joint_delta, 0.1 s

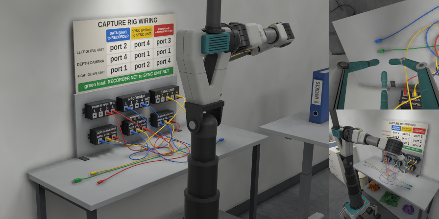R joints 69 90 -98 133 50 -77 2, 383 -499 184, 14 -30 -94, 64 75 -15, 28, tips 0 -20 199, 18 10 200, -17 10 199. Torso joints 487. Base. Camera -1193 1428 843, 68 -69 -26, -71 -70 1

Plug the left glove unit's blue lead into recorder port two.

R477500486471504509602499t500500500i500500500m501500500
